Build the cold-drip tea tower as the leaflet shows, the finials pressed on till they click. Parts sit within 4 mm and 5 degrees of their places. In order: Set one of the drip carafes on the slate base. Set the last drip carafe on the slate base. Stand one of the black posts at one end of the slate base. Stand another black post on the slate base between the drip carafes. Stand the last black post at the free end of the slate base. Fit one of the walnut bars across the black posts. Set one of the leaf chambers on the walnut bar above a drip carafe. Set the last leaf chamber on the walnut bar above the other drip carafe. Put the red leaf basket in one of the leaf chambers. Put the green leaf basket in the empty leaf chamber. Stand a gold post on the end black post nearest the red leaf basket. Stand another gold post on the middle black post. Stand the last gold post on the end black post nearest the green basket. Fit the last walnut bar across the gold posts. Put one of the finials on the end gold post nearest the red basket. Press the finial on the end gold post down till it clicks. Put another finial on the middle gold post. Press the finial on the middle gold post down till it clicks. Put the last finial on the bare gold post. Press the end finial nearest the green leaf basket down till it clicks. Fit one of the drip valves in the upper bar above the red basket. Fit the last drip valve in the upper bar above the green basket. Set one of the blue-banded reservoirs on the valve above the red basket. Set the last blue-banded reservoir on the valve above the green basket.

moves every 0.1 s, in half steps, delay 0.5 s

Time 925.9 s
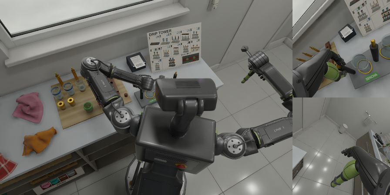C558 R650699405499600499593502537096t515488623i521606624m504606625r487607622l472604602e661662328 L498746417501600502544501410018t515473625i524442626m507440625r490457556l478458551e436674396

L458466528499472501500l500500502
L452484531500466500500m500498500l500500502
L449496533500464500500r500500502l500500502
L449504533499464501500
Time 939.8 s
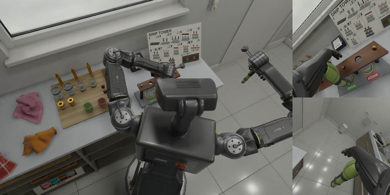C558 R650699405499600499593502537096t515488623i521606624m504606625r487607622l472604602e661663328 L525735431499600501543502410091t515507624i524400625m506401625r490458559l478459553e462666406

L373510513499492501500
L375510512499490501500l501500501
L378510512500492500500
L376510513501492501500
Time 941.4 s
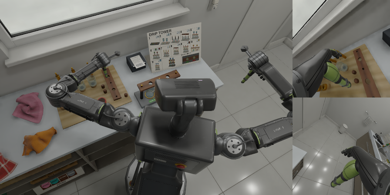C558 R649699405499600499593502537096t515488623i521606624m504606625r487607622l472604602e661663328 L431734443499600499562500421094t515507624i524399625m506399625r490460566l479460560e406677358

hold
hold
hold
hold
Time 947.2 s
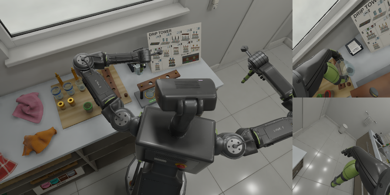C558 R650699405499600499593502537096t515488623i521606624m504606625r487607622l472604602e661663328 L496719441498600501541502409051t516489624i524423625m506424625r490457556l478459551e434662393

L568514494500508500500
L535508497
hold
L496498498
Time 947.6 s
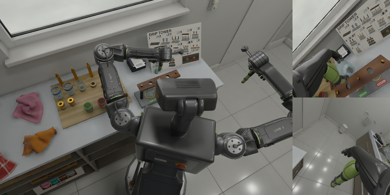C558 R650699405499600499593502537096t515488623i521606624m504606625r487607622l472604602e661663328 L524714439498600502533502406051t516489624i524423625m506424625r490457556l478459551e457658403

Lt500477496
hold
hold
hold
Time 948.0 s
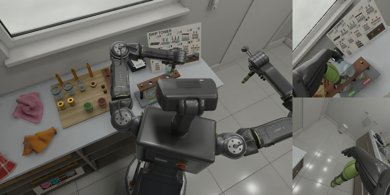C558 R650699405499600499593502537096t515488623i521606624m504606625r487607622l472604602e661663328 L541717438497600502527503404051t516489624i524423625m506424625r490457556l478459551e472658406

L496498498
hold
hold
L496498498
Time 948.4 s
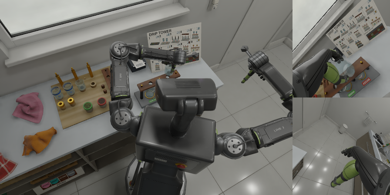C558 R650699405499600499593502537096t515488623i521606624m504606625r487607622l472604602e661663328 L540717438498600502527503404051t515489624i524423625m506424625r490457556l478459551e472658406

hold
L497502500
L496510501499500499500
L494516500
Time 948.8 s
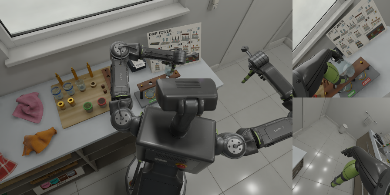C558 R650699405499600499593502537096t515488623i521606624m504606625r487607622l472604602e661663328 L540717438498600502527503404051t515489624i524423625m506424625r490457556l478459551e471659406

L494516500499500499500
L496512498
hold
hold
hold
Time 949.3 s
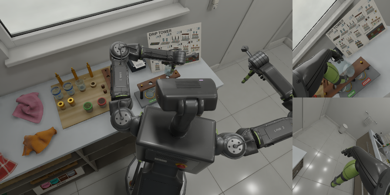C558 R650699405499600499593502537096t515488623i521606624m504606625r487607622l472604602e661663328 L540719439498600502527502404051t515489624i524423625m506424625r490457556l478459551e471660407

hold
L499498499
L499500499
L499504499
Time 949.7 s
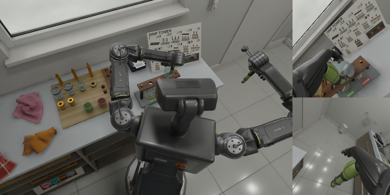C558 R650699405499600499593502537096t515488623i521606624m504606625r487607622l472604602e661663328 L540721439499600501527501404051t515489624i524423625m506424625r490457556l478459551e471661407

L497506497
L497508497
L497510497
L497510497
L497510497
L497508500
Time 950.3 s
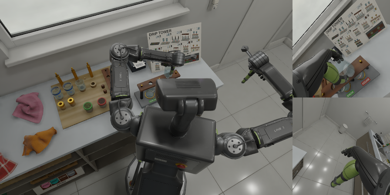C558 R650699405499600499593502537096t515488623i521606624m504606625r487607622l472604602e661663328 L540722439499600501527501404051t515489624i524423625m506424625r490457556l478459551e471661407

L497508500
L499508499
L497508497
L496504498
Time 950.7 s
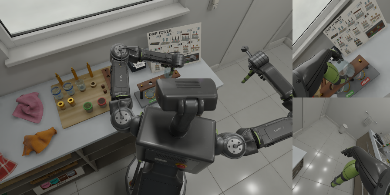C558 R650699405499600499593502537096t515488623i521606624m504606625r487607622l472604602e661663328 L540724438499600501527501404051t515489624i524423625m506424625r490457556l478459551e471663407

L496502498
hold
hold
Lt501488499i499506499m500506499
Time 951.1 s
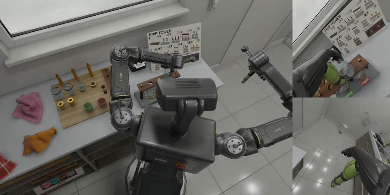C558 R650699405499600499593502537096t515488623i521606624m504606625r487607622l472604602e661663328 L540727439499600501527501404051t515489624i524423625m506424625r490457556l478459551e471664408

L499498499t500501500i500501500m500501500
L499496499t500502500i500498500m500498500
L497492497t500504500i500496500m500496500
L497484497t500508500i500488500m500487500r500501502l500501501
L496472498t500519499i500477500m500476500r500504503l500502505
L487454498t500515500i500482500m500480500r500501505l500501504e490472493
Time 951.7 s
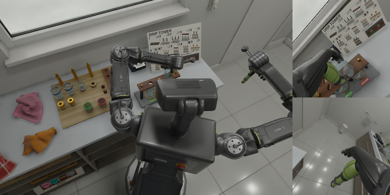C558 R650699405499600499593502537096t515488623i521606624m504606625r487607622l472604602e661663328 L540727439499600501527501404051t515489624i524423625m506424625r490457556l478459551e471665408

L473442497500498500500t500509500i500489500r500501504l500501503
L446448498499496501500r500499505l501501505
L421464497499494501500t500499500r500501505l501501504
L397488497499490499500r500501504l501500504
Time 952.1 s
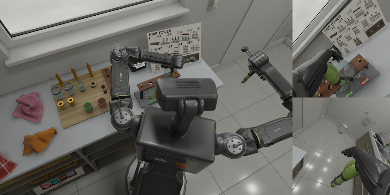C558 R650699405499600499593502537096t515488623i521606624m504606625r487607622l472604602e661663328 L540725438499600501527501404075t515500624i524410626m507410626r490458557l478460552e471663407

L380508496500490500500r500500502e399510468
L371518496500490500500r500500501e394510456
L371518496500488500500
L371518496499488501500
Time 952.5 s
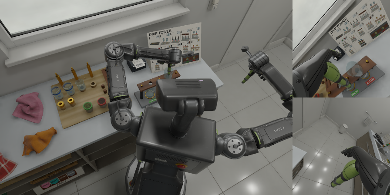C558 R650699405498600499593502537096t515488623i521606624m504606625r487607622l472604602e661663328 L532715438498600501529501404095t515509624i524398626m507399625r490459562l478461557e465658405

L371518496499488501500
L371520496500490500500
L373520495500490500500e421530420
L373518495500488503500e431528419
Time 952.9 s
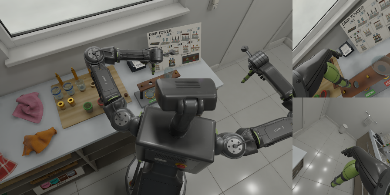C558 R650699405499600499593502537096t515488623i521606624m504606625r487607622l472604602e661663328 L507717438499600500537501407095t515508624i524399626m507399625r490460566l479461560e444660398

L374516496501488501500e441532418
L374518496500490500500e448536417
L371520496500490500500e459534418
L371518496501488501500
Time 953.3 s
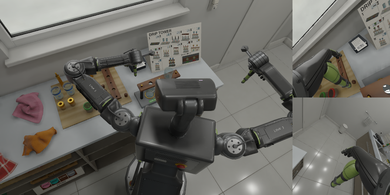C558 R650699405499600499593502537096t515488623i521606624m504606625r487607622l472604602e661663328 L479722438499600499544500410095t515508624i524399626m507399625r490460566l479461560e423667384

L373518495501488501500
L374518493500488503500
L376518495499490501500
L374518496500490500500
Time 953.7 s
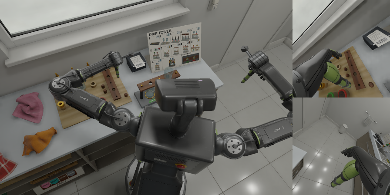C558 R650699405499600499593502537096t515488623i521606624m504606625r487607622l472604602e661663328 L452726437499600499551499414095t515508624i524399626m507399625r490460566l479461560e409674365

L377520496501488501500e496516463
L393528496501490501500e497514479
L414538495501492501500
L441546495501494501500
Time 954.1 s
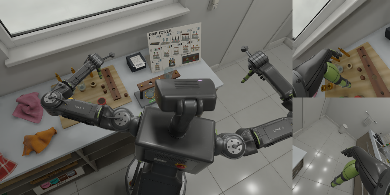C558 R649699405499600499593502537096t515488623i521606624m504606625r487607622l472604602e661663328 L424731437498600498558499419095t515508624i524399626m507399625r490460566l479461560e403679350

L468546497
L489528500
hold
L503496497
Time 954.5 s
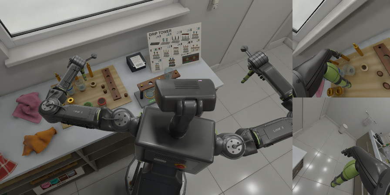C558 R649699405499600499593501537096t515488623i521606624m504606625r487607622l472604602e661663328 L399737437499600497564499423095t515508624i524399626m507399625r490460566l479461560e402682343

hold
hold
hold
L503496497
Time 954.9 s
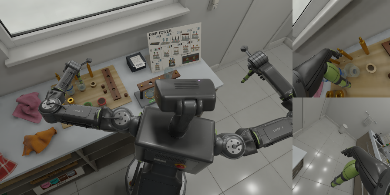C558 R649699405499600499593501537096t515488623i521606624m504606625r487607622l472604602e661663328 L393745437499600498565499424095t515508624i524399626m507399625r490460566l479461560e402682343

L504496499
hold
L503496497
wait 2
L500520497t500493501i500502500m500505500
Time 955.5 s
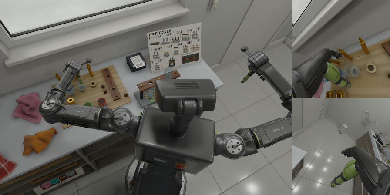C558 R649699405499600499593501537096t515488623i521606624m504606625r487607622l472604602e661663328 L393745436498600498565499424095t515508624i524399626m507399625r490460566l479461560e402682342

L500544497503498500500
L501558499t500494500i500502499m500505500
L501558499501500499500t500497500i500503499m500505500
L501548499t500497500i500503500m500505500
L500534497t500496500i500505500m500505500
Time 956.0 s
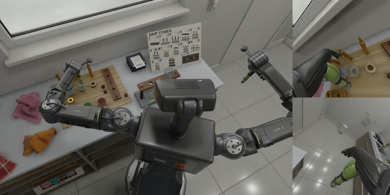C558 R649699405499600499593501537096t515488623i521606624m504606625r487607622l472604602e661663328 L393744436498600498565499424095t515508624i524399626m507399625r490460566l479461560e402682342

L500518497i500505500m500505500
L500508497t500497500m500505500
Lt500496500i500505500m500505500
Li500505500m500505500
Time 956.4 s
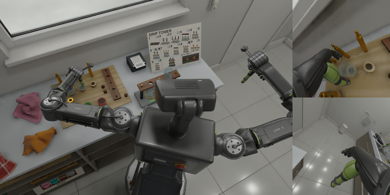C558 R649699405499600499593501537096t515488623i521606624m504606625r487607622l472604602e661663328 L393756436499600499566500424082t515501625i524402625m506405625r490460566l479461560e402682345

Lt500497500i500505500m500505500
Lt500497500i500505500m500505500
Lt500497500i500505500m500505500
Lt500497500i500505500m500505500
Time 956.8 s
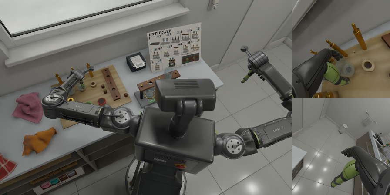C558 R649699405499600499593501537096t515488623i521606624m504606625r487607622l472604602e661663328 L393762436499600499565500424072t515497625i524408625m506411625r490460566l479461560e403681348

Lt500496500i500505500m500505500
Lt500496500i500505500m500505500
Lt500496500i500505500m500499500
Lt500501500i500505500m500499500
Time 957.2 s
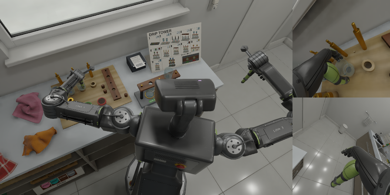C558 R649699405499600499593501537096t515488623i521606624m504606625r487607622l472604602e661663328 L393762436499600499565500424063t515493625i524414625m506417625r490460566l479461560e403681348

Lt500496500i500502500m500503499
Lt501487499i499505499m500508498r500500498l500500498
Lt501478497i499509498m500511497r500500497
Lt501477497i499510499m500510498l501500497
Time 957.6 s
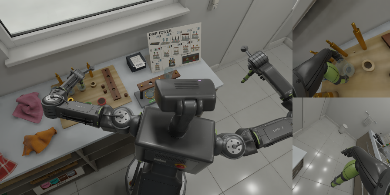C558 R649699405499600499593501537096t515488623i521606624m504606625r487607622l472604602e661663328 L393762436499600499565500424054t515490625i524420625m506422626r490460566l479461560e403681348

Lt501477496i499511498m500512497r500500497
Lr500500497l501499497
L503494497i499512498
L503482497r500500497l500500498
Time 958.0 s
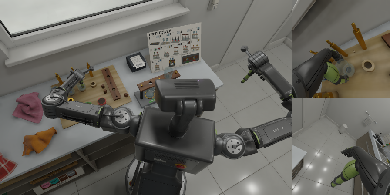C558 R649699405499600499593501537096t515488623i521606624m504606625r487607622l472604602e661663328 L393762436499600499565500424052t515489625i523422625m506423625r490460565l479461559e403681348

L503466497l500500498
L506440497r500499497l500500498
L513420496500502500500
L537412496500506500500t502477497l500499498
L560418491500508500500r499499498
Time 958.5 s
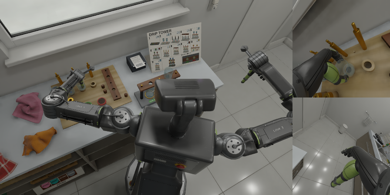C558 R649699405499600499593501537096t515488623i521606624m504606625r487607622l472604602e661663328 L393762436499600499565500424051t515488624i524422625m507423625r490460561l479460555e402681347

L587434491500510500500
L608450487500512500500
L619460488500516500500r500498499l500499499
L624462487500516500500
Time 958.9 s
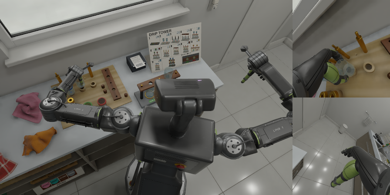C558 R649699405499600499593501537096t515488623i521606624m504606625r487607622l472604602e661663328 L394751436499600499565500424051t515488624i524423625m507424625r491459558l479460553e402682343

L627462487500516500500
L627464487499516499500
L625464485499516499500
L625464485500516500500
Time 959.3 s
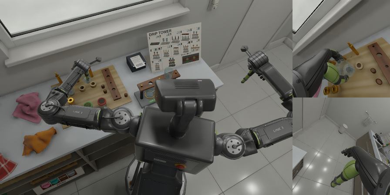C558 R649699405499600499593501537096t515488623i521606624m504606625r487607622l472604602e661663328 L411737434499600500560501420051t515489624i524423625m507424625r490458556l478459551e401682341

Re500500500 L625462485500516500500e529470579
L624464487497516500500
L622462488500516500500
L625466485499516499500
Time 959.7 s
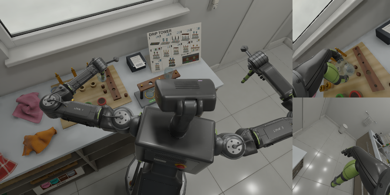C558 R649699405499600499593502537096t515488623i521606624m504606625r487607622l472604602e661663328 L438729432498600501550501413051t515489624i524423625m507424625r490457555l478458551e403680349

L625468485499516499500e570456591
L622476485500516500500e580456587
L618488486500516500500e583464578
L611500488500514500500
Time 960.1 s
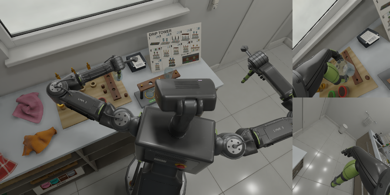C558 R649699405499600499593501537096t515488623i521606624m504606625r487607622l472604602e661663328 L464721429498600501539502408051t515489624i524423625m507424625r490457555l478458551e409674365

L592510488500512500500
L570514490500510497500
L536510494
hold
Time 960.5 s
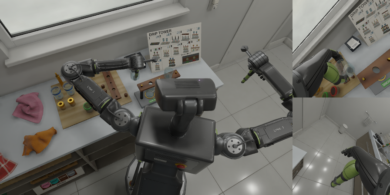C558 R650699405499600499593501537096t515488623i521606624m504606625r487607622l472604602e661663328 L491715426498600501528502404051t515489624i524423625m507424625r490457555l478458551e423665384

L496498498500500500500
hold
hold
L496506501
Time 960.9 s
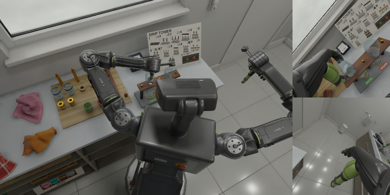C558 R650699405499600499593502537096t515488623i521606624m504606625r487607622l472604602e661663328 L511717424498600501519502402051t515489624i524423625m507424625r490457555l478458551e440662397

L494514503497500500500
L493516501
L494512500
hold
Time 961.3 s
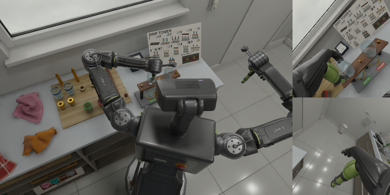C558 R650699405499600499593502537096t515488623i521606624m504606625r487607622l472604602e661663328 L512718424498600501519502402051t515489624i524423625m507424625r490457555l478458551e441662397

hold
hold
hold
hold
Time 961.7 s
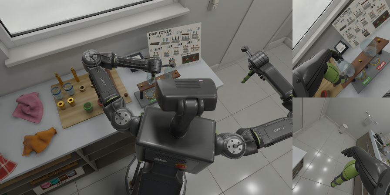C558 R650699405499600499593502537096t515488623i521606624m504606625r487607622l472604602e661663328 L512720425498600500519500402051t515489624i524423625m507424625r490457555l478458551e440664397

L496500498
hold
L496498498
hold
Lt503477497
hold
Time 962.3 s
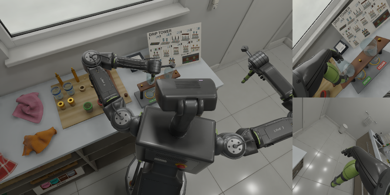C558 R650699405499600499593502537096t515488623i521606624m504606625r487607622l472604602e661663328 L512721425498600500519500402051t515489624i524423625m507424625r490457555l478458551e440664397

L502500496
L503500497
L503502497
L500504497
